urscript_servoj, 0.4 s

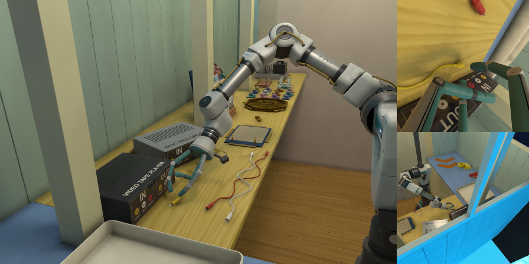R joints 128 15 -140 96 -147 -17 -99, 615 129 30, 22 78 -59, 16 56 81, 52, tips 0 52 156, 20 11 200, -20 11 200. Torso joints 302. Camera 237 888 553, 35 -87 -36, -93 -36 -3
servoj([2.2371, 0.2609, -2.4507, 1.6736, -2.5599, -0.2920, -1.7289])
rq_move(179)
set_thumb([0.000, 0.052, 0.156])
set_index([0.020, 0.011, 0.200])
set_middle([-0.020, 0.011, 0.200])
set_torso([0.302])

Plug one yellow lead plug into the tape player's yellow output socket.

servoj([2.1611, 0.2744, -2.4209, 1.6640, -2.5671, -0.2457, -1.7800])
rq_move(180)
set_thumb([0.000, 0.052, 0.157])
set_index([0.020, 0.011, 0.199])
set_middle([-0.020, 0.011, 0.199])
